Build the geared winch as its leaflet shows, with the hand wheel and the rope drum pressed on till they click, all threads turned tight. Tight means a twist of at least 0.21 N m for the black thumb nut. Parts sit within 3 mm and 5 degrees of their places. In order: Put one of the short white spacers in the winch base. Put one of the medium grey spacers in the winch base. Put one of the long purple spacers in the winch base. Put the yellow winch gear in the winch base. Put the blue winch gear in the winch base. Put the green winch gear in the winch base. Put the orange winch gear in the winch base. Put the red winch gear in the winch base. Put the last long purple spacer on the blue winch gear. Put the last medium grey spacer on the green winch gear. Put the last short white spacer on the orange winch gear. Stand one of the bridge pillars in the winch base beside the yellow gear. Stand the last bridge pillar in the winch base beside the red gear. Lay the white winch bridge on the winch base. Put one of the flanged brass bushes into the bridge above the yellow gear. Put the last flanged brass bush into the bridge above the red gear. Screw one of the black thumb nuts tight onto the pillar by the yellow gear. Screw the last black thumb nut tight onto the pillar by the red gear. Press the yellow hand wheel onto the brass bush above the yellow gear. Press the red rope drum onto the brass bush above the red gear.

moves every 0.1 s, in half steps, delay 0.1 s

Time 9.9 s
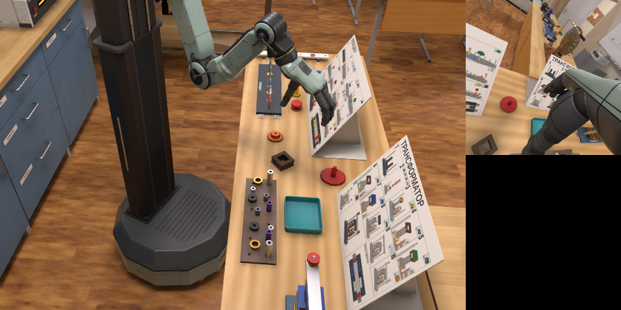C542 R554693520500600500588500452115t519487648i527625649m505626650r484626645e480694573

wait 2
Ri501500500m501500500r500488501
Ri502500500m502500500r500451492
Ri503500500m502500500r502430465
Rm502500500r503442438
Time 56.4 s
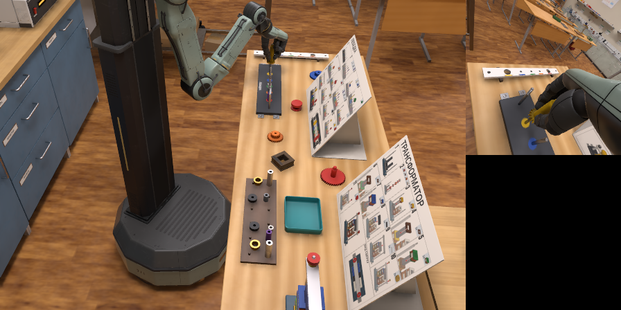C542 R542737678498600503580499559007t520543648i531570650m508568649r486552567e468732612

hold
R500522498
R500544498
R500550500t502511497
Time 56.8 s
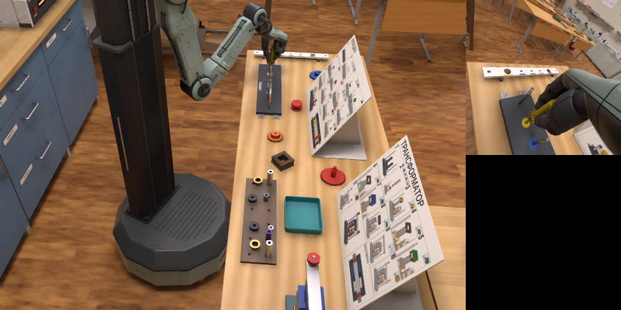C542 R542741677498600503580500559007t520543648i531570650m508568649r486552567e465732610

R500546500t501512497i499493498m499495498
R500538498t502513496m499494498
R500526498t501510497i499494498m500496498
R500514500t500503499i499498499m500499499
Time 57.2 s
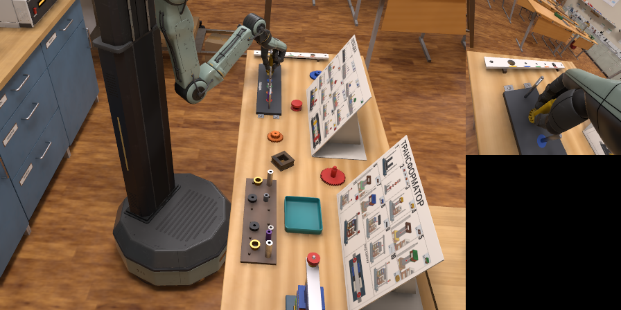C542 R542750677498600503580500559007t520543648i531570650m508568649r486552567e462733607

R500506500t500499500i499500500m500501500
Rt500499500i500501500m500501500
Rt500499500i500501500
Rt500499500i500501500m500501500
Rt500497500i500503500m500504500
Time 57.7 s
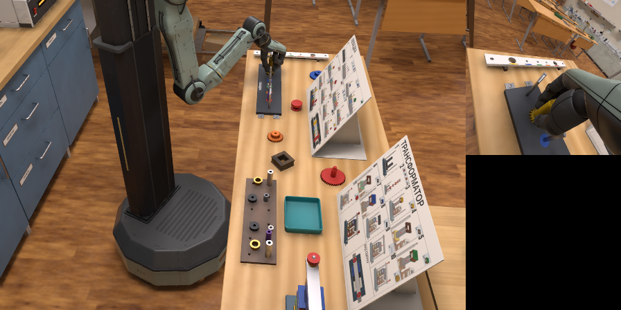C542 R542751677498600503581499559011t520541649i531572650m508569650r486552567e461733607

Rt500495500i500505500m500508500r500498503
Rm500506500r500497507
Ri500502500r500497508
R500494500r500499507
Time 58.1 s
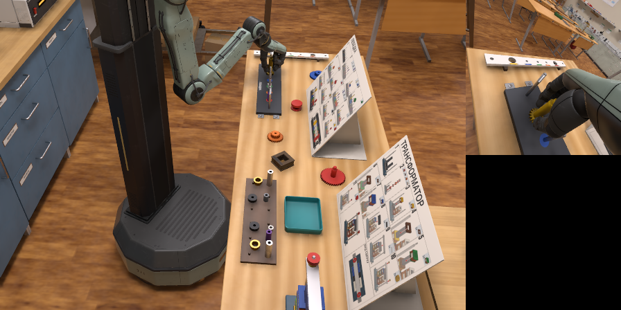C542 R542751677498600503581499559021t520537649i531577650m508576649r487549572e461733607

R500464500i500499500r500500505
R502430500
R506412501500506500500r500500502
R516412501500516500500t500498500i500502500m500501500
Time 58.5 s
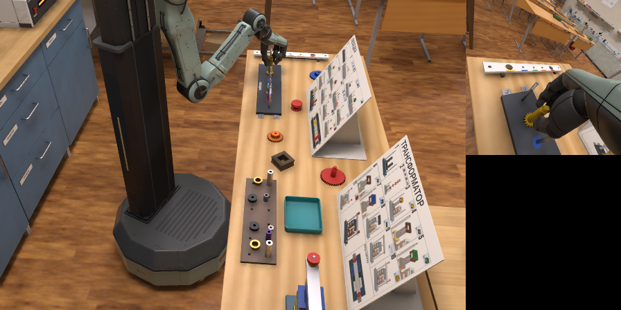C542 R543738677499600504582499558021t520536649i531576650m508577650r487549579e467732611

R533438501498526500500t500494500i500505500m500505500
R547470502498532500500t500491500i500508500m500508500
R553490503498536500500t500490500i500509500m500510500
R557500503498536500500
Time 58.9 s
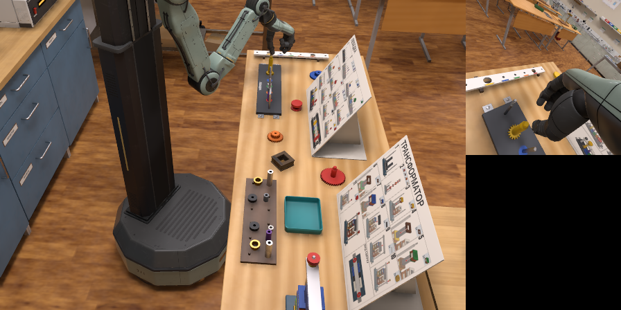C542 R550730678500600503591499541035t520529649i531583650m508583650r487549579e474730617

R555508501498536500500t500497500
R555514501500536498500
R553516503500536498500
R553516503498536498500
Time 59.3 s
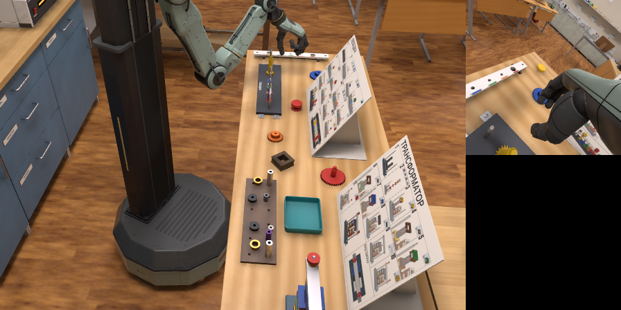C542 R563732678500600503599500514044t520525649i531587650m508588650r487549579e481727623

R553518501498536498500
R553520501498536498500
R553522501498538498500
R553522501500538498500
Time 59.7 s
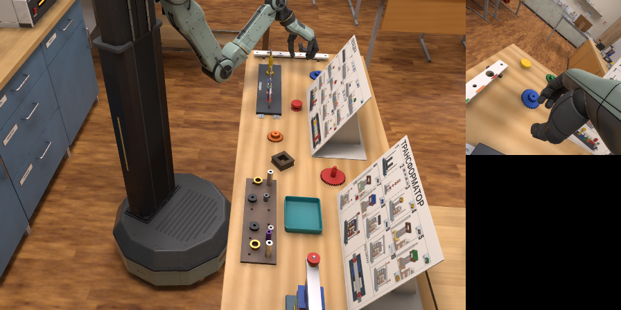C542 R576737679500600501598500482044t520525649i531587650m508588650r487549579e489722631

R551522502500536498500
R551522502498536500500
R551524502498536500500
R551526502500536498500
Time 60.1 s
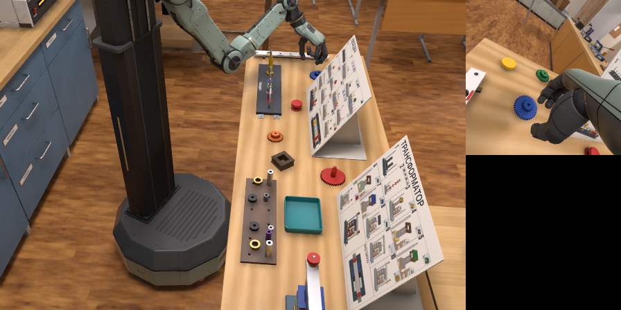C542 R588742679499600500589501455044t520525649i531587650m508588650r487549579e497715637

R547530502500532498500
R539530502500528500500
R520520501500516500500
hold
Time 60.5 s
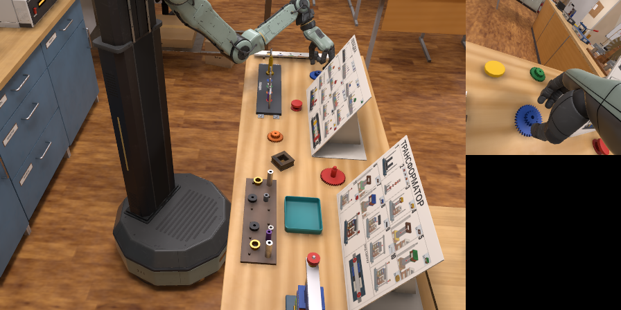C542 R596747679499600500579501438044t520525649i531587650m508588650r487549579e504709641

R498500498500500498500
hold
R500502500
R500512500
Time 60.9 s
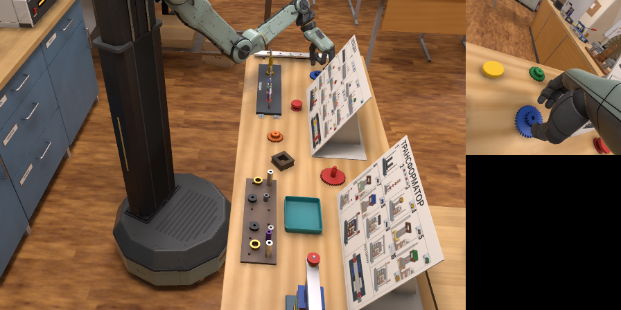C542 R596748679500600500578500438044t520525649i531587650m508588650r487549579e504709642

R500524500
R500530500
R500530500t500503500i500497500m500499500
R500526500t500506500i500494500m500496500
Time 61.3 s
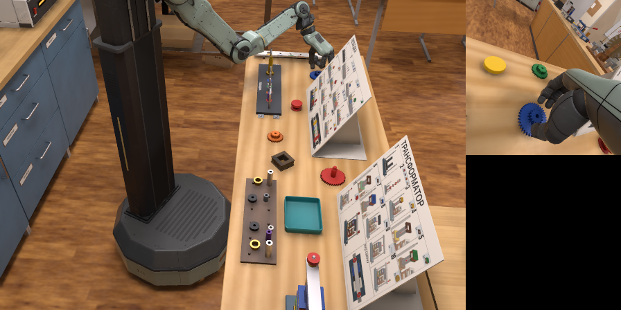C542 R596754679500600500578500438043t520525649i531587650m508588650r487549579e503710641

R500518500
R500510500t500505500i499494500m500496500
Rt500504500i500494500m500496500
Rt499500500i500494500m500496500
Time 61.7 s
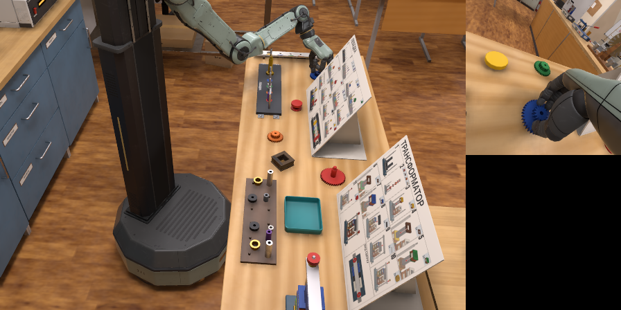C542 R596756679500600500578500438032t520531649i531580651m508583650r487549579e503710641

Rt500499500i500499499m500496500
Rm500496500
Rm500496500
Rt501505499i499497500m500499500
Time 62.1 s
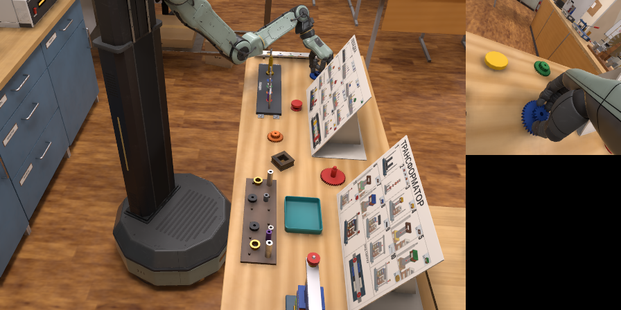C542 R596756679500600500578500438031t519529649i531579650m508579650r487549579e503710641

Rt501514497i499493499m500496498r500500498
R498494498t501518496i499491498m500494497r500500496
R489468496500494500500
R479440495500486500500t501516496i499491498m500493498r500500497
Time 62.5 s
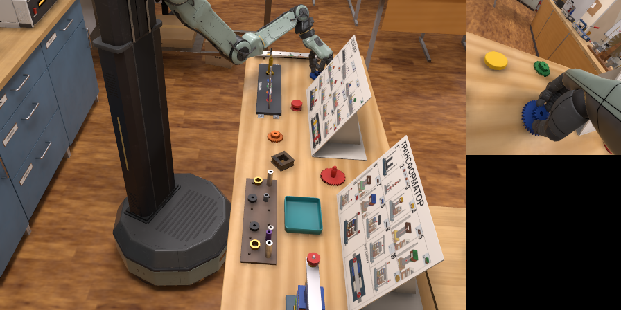C542 R595755679500600500579500439027t519532648i531578650m508578649r487549577e503710641

R462434490500478500500t501518495i498490497m500492497r500500497
R449442486500472500500t502520495i498489497m500491497r500500497
R441452485500468502500t502522494i498488496m499490496r500501497
R434456482498466502500r500501497
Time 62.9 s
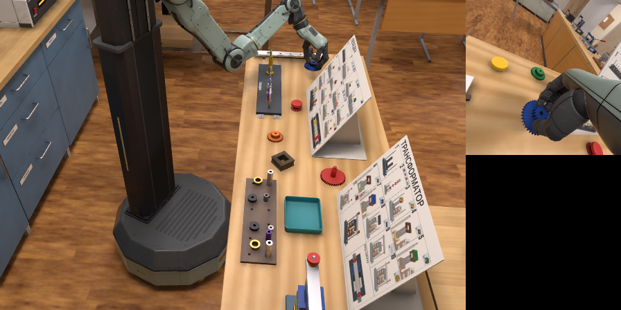C542 R586742677501600500589499454026t519532648i531578650m508578649r487549573e497716637

R428462481498464500500r500501497
R426466482500464500500m500491497r500501497
R426468480500464502500
R426472480498464502500r500501498
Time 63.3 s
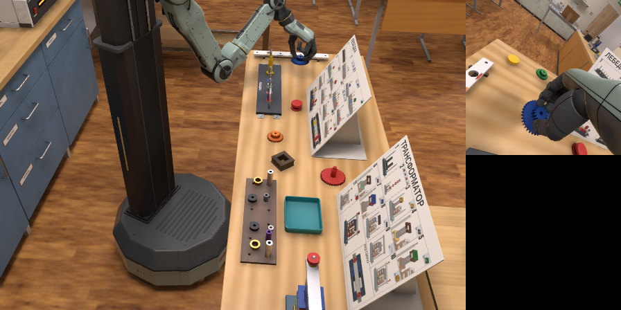C542 R569732672501600500599499483026t519532648i531577650m507577649r487551569e484725627

R424476480498464502500
R424480480500464502500
R423490478500464502500
R421502478498464502500
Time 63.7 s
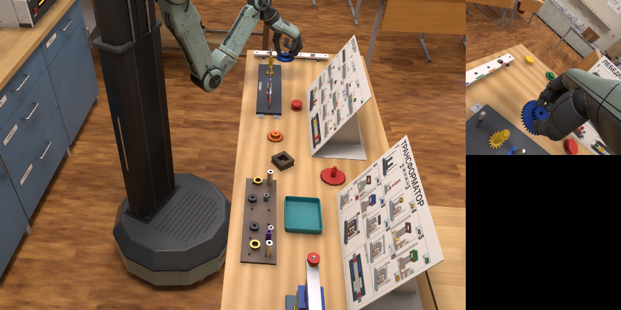C542 R554728668501600500600499507026t519532648i531577650m508577649r487551568e477729621

R435520484498470502500
R458538491501478504500
R479536493501486504500
R493516497t501520495i498489497m500493498r500501500
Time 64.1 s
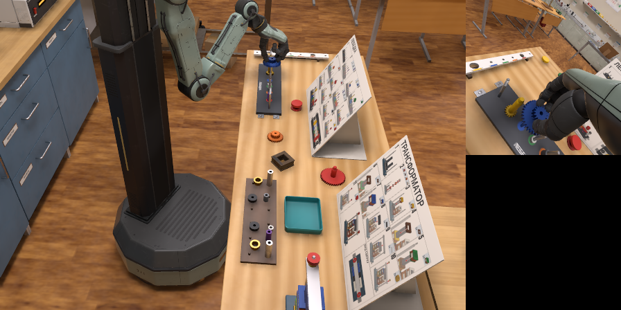C542 R541734665500600500596500528026t519532648i531577650m508577649r487551567e464733610

Rt501517495i498490497
R500500500t501515496i498491498m500494498
hold
R500502500
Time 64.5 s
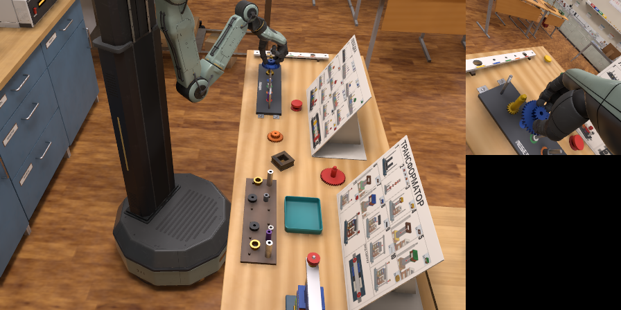C542 R541735665500600500596500528027t519532648i531578650m508578650r487552567e464733609

R500506502
R500510502
R500510500
R500508500
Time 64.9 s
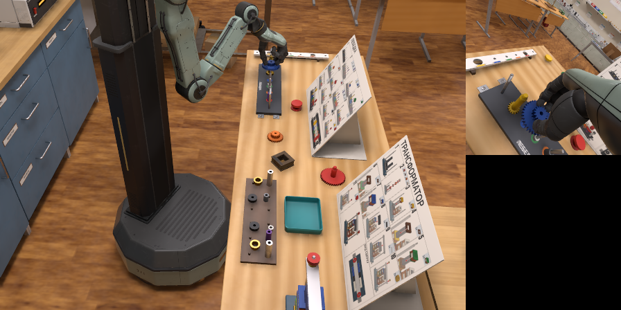C542 R541736665500600500596500528027t519532648i531578650m508578650r487552567e463733609

R500510500
R500512500
R500510500
R500506500
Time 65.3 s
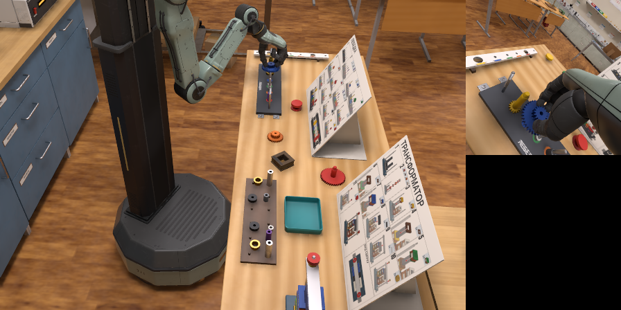C542 R541739665500600500596500528027t519532648i531578650m508578650r487552567e462733608

hold
hold
R500504500
R500526500
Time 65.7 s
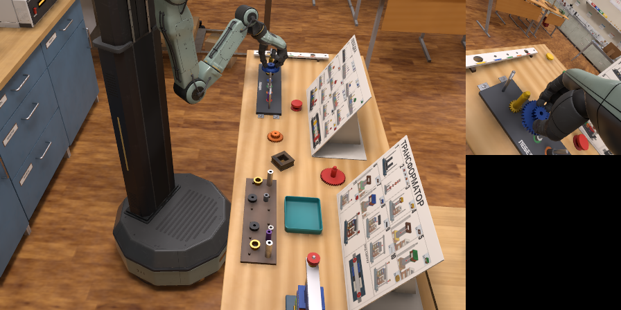C542 R542740665500600500596500528027t519532648i531578650m508578650r487552567e461733607

R500548500
R500552500
R500542498
R500526500500508498500t501517495i499489496m500493497
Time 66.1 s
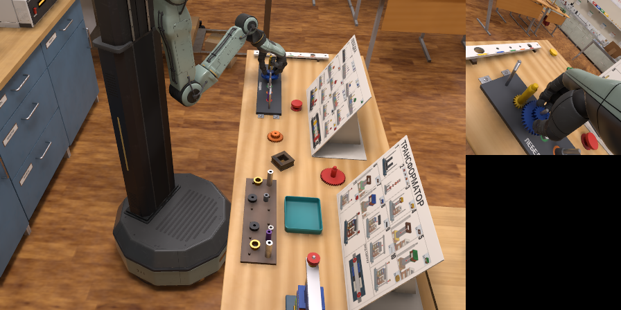C542 R542750665499600500596501528027t519532648i531578650m508578650r487552567e457734603

R498510500500516498500t501520495i499488496m500492497
R498504500500518500500
R500502500500518500500t502518495i498490497m500493497
R500502500500518500500t503515497i498491498m500494498
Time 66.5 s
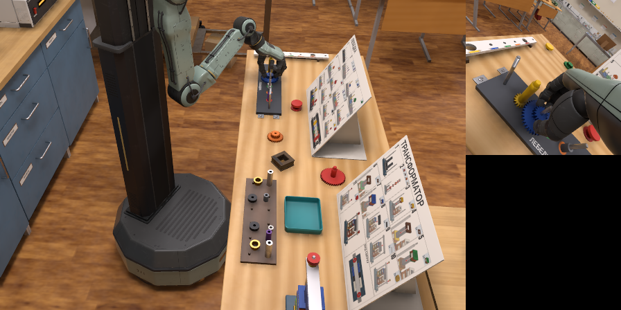C542 R541751665500600500598500517026t517532648i531577650m508578649r487552567e457734603

R500502500500516500500
R500502500500516500500t502516496i498490497
R500502500500514500500t502516496i498491497
R500504500
